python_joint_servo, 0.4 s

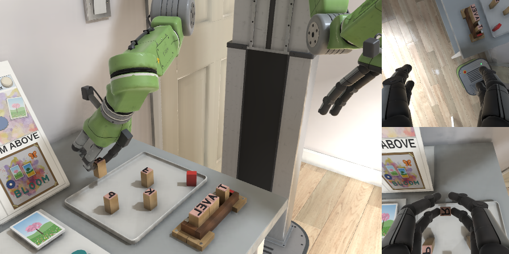R joints -19 14 36 38 104 128 -22, 533 -171 81, -7 -55 -83, -99 12 0, 13, tips 18 -15 146, 18 14 147, -18 18 147, -18 -18 147. L joints 36 -33 53 106 125 162 142, 365 323 209, 26 -14 -96, -47 -88 0, 126, tips 18 74 147, 18 -74 147, -18 -74 147, -18 74 147. Torso joints 798. Camera 1004 335 485, -78 -44 -45, -50 87 0
right.servo_j([-0.336, 0.242, 0.632, 0.656, 1.820, 2.226, -0.379])
right.gripper.move(0.013)
right.move_thumb(0.018, -0.015, 0.146)
right.move_index(0.018, 0.014, 0.147)
right.move_middle(-0.018, 0.018, 0.147)
right.move_ring(-0.018, -0.018, 0.147)
left.servo_j([0.632, -0.569, 0.928, 1.847, 2.178, 2.829, 2.486])
left.gripper.move(0.126)
left.move_thumb(0.018, 0.074, 0.147)
left.move_index(0.018, -0.074, 0.147)
left.move_middle(-0.018, -0.074, 0.147)
left.move_ring(-0.018, 0.074, 0.147)
torso.move(0.798)

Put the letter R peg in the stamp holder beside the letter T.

right.servo_j([-0.453, -0.003, 0.892, 0.824, 1.888, 2.234, -0.749])
right.gripper.move(0.015)
right.move_thumb(0.018, -0.016, 0.146)
right.move_index(0.018, 0.015, 0.147)
right.move_middle(-0.018, 0.014, 0.147)
right.move_ring(-0.018, -0.014, 0.147)
left.servo_j([0.631, -0.567, 0.928, 1.847, 2.178, 2.828, 2.487])
